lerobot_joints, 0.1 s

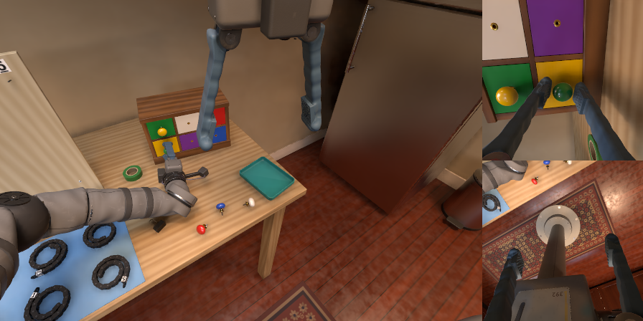R joints 127 33 -81 114 -94 127 -139, 327 -94 1255, 0 0 -100, 5 -100 0, 124. L joints 72 14 -117 74 13 -88 -133, 759 98 871, 98 14 -11, -14 20 -97, 34. Camera 100 -18 1430, 70 -16 -70, -22 -98 0
{"right_j1.pos": 127.4, "right_j2.pos": 33.0, "right_j3.pos": -80.9, "right_j4.pos": 114.3, "right_j5.pos": -93.6, "right_j6.pos": 127.1, "right_j7.pos": -139.5, "right_grip.pos": 100, "left_j1.pos": 71.8, "left_j2.pos": 13.9, "left_j3.pos": -116.6, "left_j4.pos": 73.6, "left_j5.pos": 12.5, "left_j6.pos": -88.4, "left_j7.pos": -133.1, "left_grip.pos": 28}

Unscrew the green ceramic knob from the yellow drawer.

{"right_j1.pos": 127.3, "right_j2.pos": 33.0, "right_j3.pos": -80.9, "right_j4.pos": 114.3, "right_j5.pos": -93.6, "right_j6.pos": 127.1, "right_j7.pos": -139.5, "right_grip.pos": 100, "left_j1.pos": 72.0, "left_j2.pos": 13.7, "left_j3.pos": -116.6, "left_j4.pos": 73.6, "left_j5.pos": 13.6, "left_j6.pos": -88.7, "left_j7.pos": -134.6, "left_grip.pos": 28}
